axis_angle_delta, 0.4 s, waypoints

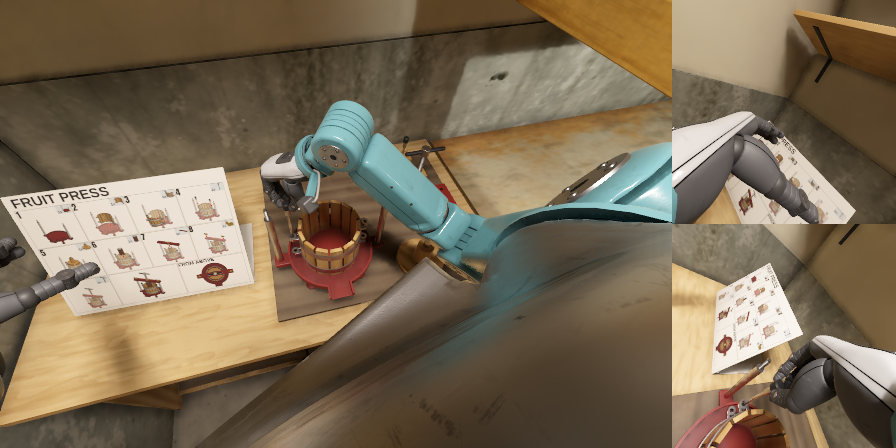R 417 -195 262, 4 2 -100, 95 32 4, 7, tips 15 34 124, 22 59 126, 4 53 125. L 433 120 385, 55 -77 -32, -81 -59 1, 96, tips 15 12 123, 21 -106 124, 4 -106 125. Base. Head -39 55. Camera 85 -46 696, 44 -36 -82, -63 -77 0

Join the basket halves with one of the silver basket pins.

right position: -0.1 0.1 -0.7; gripper: 0.0; thumb: 0.2 1.0 -0.3; index: -0.1 -1.1 -0.4; middle: 0.0 -0.1 -0.2
left position: 0.0 0.0 0.0
base: 0.0 0.0 0.0
head: 0.1 0.0
